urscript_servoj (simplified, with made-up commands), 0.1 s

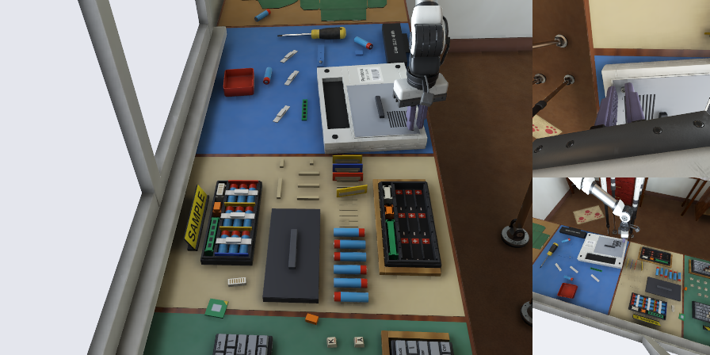R joints 32 108 -113 124 -87 61 164, 602 162 821, 1 0 -100, 97 23 1, 13. Torso joints 638. Base. Camera 813 1228 1679, 11 -71 -69, -99 -7 -8
servoj([0.5503, 1.8800, -1.9729, 2.1580, -1.5258, 1.0706, 2.8692])
rq_move(225)
set_torso([0.638])
set_base([0.000, 0.000, 0.0000])

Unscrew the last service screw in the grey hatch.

servoj([0.5556, 1.8767, -1.9778, 2.1519, -1.5283, 1.0684, 2.8578])
set_base([0.000, 0.000, -0.0001])
